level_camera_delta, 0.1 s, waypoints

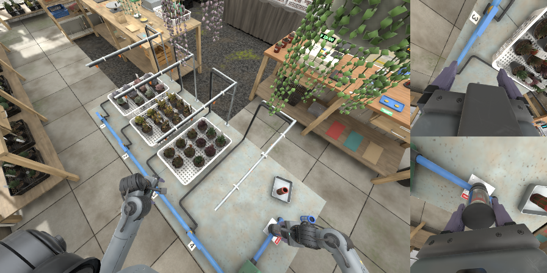R 393 873 -58, 0 100 0, 8 0 100, 58. L -236 752 116, 11 99 5, 35 -9 93, 94. Base. Camera 1002, 0 87 49, 100 0 0

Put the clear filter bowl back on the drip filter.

R500502502500524500490 L499500500 B500500500
